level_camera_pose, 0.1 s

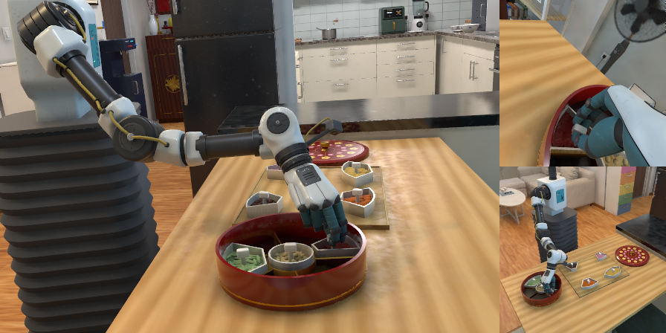R 122 390 835, 19 98 1, 27 -5 -96, 8, tips 15 35 124, 24 59 126, 6 59 125, -10 42 56, -22 42 51. Base. Camera 1215, -2 28 96, 100 8 0
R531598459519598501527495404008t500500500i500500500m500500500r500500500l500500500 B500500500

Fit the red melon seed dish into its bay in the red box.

R531597459519598501527495404015t500496500i500504500m500504500r499500500
